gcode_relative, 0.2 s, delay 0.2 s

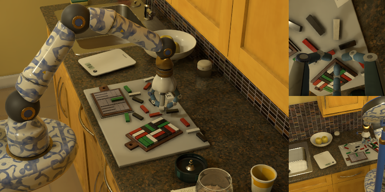R 558 0 44, -1 -1 -100, 52 -85 0, 28, tips 0 -22 132, 19 11 133, -19 11 133. Base. Camera 12 -1372 1056, 27 79 -54, 94 -33 -1

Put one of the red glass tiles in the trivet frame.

G91 G1 X19.5 Y-19.8 Z-4.0 A-0.1 B0.3 C-7.7 S27.9
